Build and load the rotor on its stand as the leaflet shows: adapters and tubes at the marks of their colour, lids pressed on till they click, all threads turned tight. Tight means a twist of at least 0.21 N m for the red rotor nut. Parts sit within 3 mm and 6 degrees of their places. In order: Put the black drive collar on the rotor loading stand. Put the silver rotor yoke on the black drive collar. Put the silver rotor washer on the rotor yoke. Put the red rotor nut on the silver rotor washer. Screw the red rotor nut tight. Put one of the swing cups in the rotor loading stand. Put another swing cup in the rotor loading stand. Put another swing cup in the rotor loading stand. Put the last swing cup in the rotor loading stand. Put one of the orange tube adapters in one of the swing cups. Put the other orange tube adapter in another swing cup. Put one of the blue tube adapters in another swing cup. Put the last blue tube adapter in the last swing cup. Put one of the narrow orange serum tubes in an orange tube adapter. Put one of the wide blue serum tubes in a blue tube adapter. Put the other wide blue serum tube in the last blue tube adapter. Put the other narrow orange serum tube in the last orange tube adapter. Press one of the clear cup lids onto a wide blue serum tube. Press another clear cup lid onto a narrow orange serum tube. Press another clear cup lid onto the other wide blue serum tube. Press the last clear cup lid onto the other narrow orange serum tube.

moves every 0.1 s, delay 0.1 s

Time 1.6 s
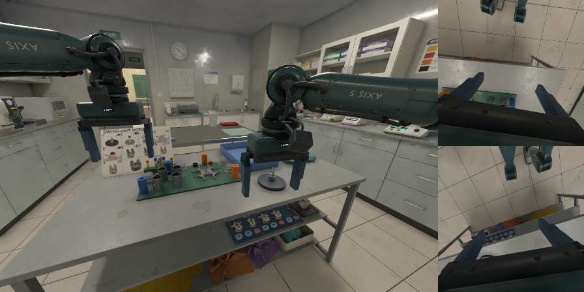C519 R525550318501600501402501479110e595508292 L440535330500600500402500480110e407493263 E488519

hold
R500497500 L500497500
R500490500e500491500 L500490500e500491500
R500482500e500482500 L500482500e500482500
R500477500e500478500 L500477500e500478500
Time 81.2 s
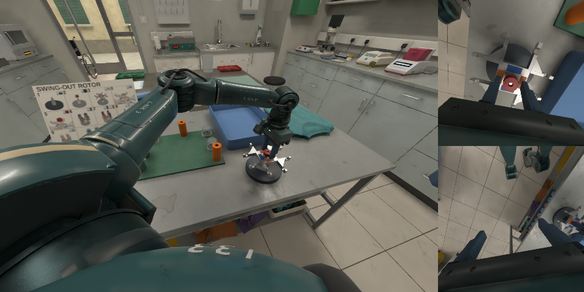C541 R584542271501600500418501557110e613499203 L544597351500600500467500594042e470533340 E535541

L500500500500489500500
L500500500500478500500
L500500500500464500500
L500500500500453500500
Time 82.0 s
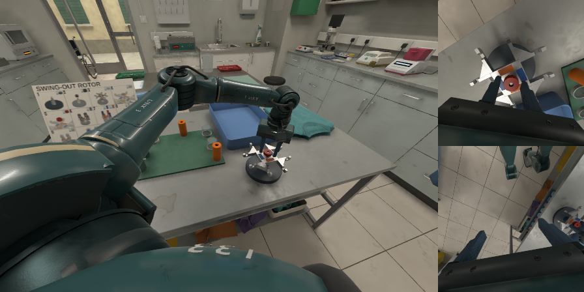C541 R584541271501600500418501557110e613498203 L544597351500600500405500532042e470530340 E535541

L500500500500447500500
L500500500500447499500e500493499
L500500500500447499500
L500500500500448500500
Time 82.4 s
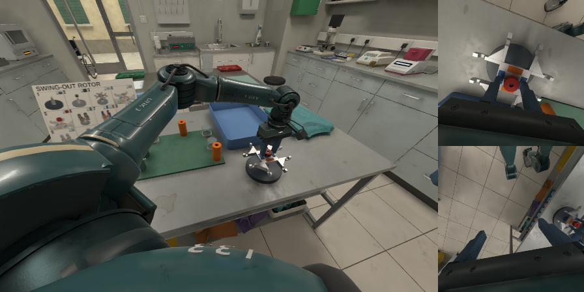C541 R584541271501600500418501557110e613498203 L543597351500600500410500456042e470529339 E535541

L500500500500448500500
L500500500501448500500
L500500500501448499500
L501500500500447499500
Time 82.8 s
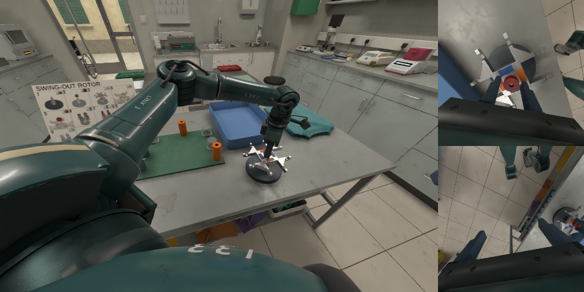C541 R584541271501600500418501557110e613498203 L543597351499600500467500406042e471527339 E535541

L500500500500447499500
L500500500500448500500e502492498
L500500500500448500500
L501499500501447500500
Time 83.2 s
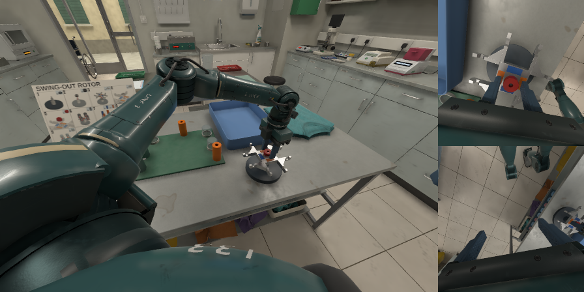C541 R584541271501600500418501557110e613498203 L543597351500600500544500410042e471526339 E535541

L500500500501447500500
L499500500500448499500
L500500500500448499500
L500500500500447500500
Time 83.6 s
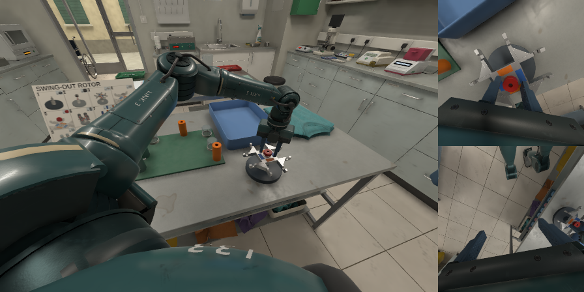C541 R584541271501600500418501557110e613498203 L544597351500600500594500467042e472524338 E535541

L500500500500447500500e504491497
L500500500500448500500
L500500500500448500500
L500500500500449499500
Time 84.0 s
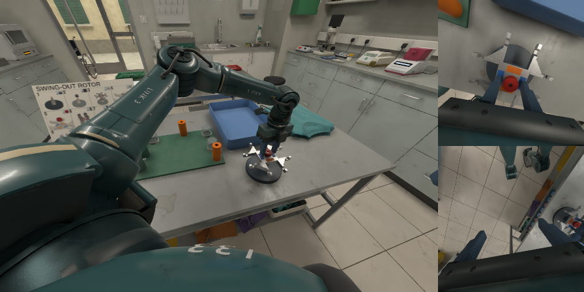C541 R584541271501600500418501557110e613498203 L544597351500600500590500544042e473521337 E535541

L500500500501458499500
L500500500500469500500
L500499500500483500500
hold
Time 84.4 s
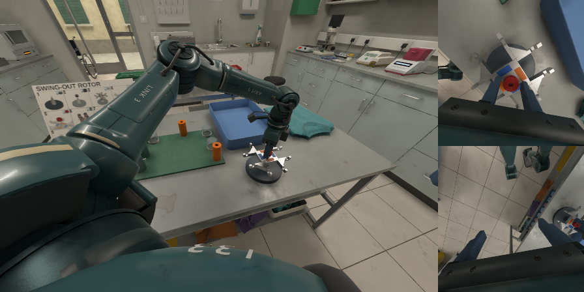C541 R584541271501600500418501557110e613498203 L544597351500600500548500588042e474519336 E535541

L500500500
L500501500500501500460
L500501500500501500460
L500500500500500500460
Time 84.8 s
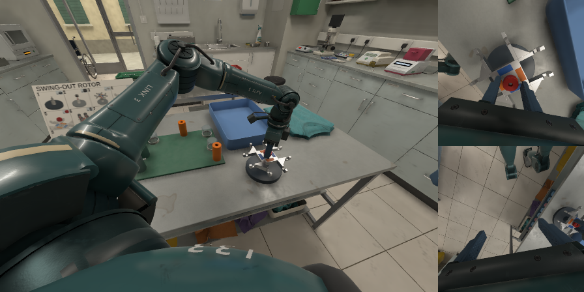C541 R584541271501600500418501557110e613498203 L544597351500600501543499590042e474518336 E535541

hold
hold
hold
L500499501500502500500
L500499501500511500500
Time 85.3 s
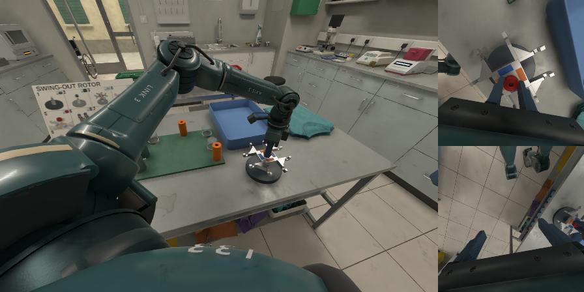C541 R584541271501600500418501557110e613498203 L544597351500600500543500590029e473519336 E535541

L500500501500522500500
L500500501500536501500
L500500501500547501500
L500500501500553501500
